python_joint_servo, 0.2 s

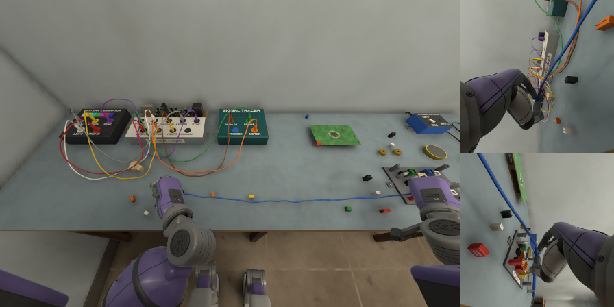R joints 30 100 -70 122 -29 -73 93, 311 -568 889, 15 -79 -60, 97 -2 26, 1, tips 18 35 106, 19 57 108, 7 45 63, -10 43 56. L joints 6 20 -44 136 -71 -96 18, 310 215 889, 16 78 -60, -97 0 -26, 1, tips 17 -35 106, 19 -58 108, 6 -45 63, -10 -43 56. Torso joints 450. Base. Head 0 55. Camera 150 1 1324, 57 0 -82, 0 -100 0
right.servo_j([0.515, 1.747, -1.228, 2.125, -0.500, -1.277, 1.623])
right.gripper.move(0.001)
right.move_thumb(0.018, 0.035, 0.106)
right.move_index(0.019, 0.057, 0.108)
right.move_middle(0.007, 0.045, 0.063)
right.move_ring(-0.010, 0.043, 0.056)
left.servo_j([0.104, 0.347, -0.770, 2.368, -1.236, -1.669, 0.322])
left.gripper.move(0.001)
left.move_thumb(0.017, -0.035, 0.106)
left.move_index(0.019, -0.058, 0.108)
left.move_middle(0.006, -0.045, 0.063)
left.move_ring(-0.010, -0.043, 0.056)
torso.move(0.450)
base.move(0.000, 0.000, 0.000)
head.move(0.002, 0.960)

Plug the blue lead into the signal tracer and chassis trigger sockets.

right.servo_j([0.514, 1.747, -1.229, 2.122, -0.501, -1.273, 1.628])
right.gripper.move(0.000)
right.move_thumb(0.018, 0.039, 0.104)
right.move_index(0.020, 0.053, 0.106)
left.servo_j([0.104, 0.344, -0.772, 2.367, -1.240, -1.670, 0.320])
left.gripper.move(0.000)
left.move_thumb(0.017, -0.038, 0.104)
left.move_index(0.019, -0.054, 0.106)
left.move_ring(-0.010, -0.042, 0.057)
base.move(0.000, 0.020, 0.000)
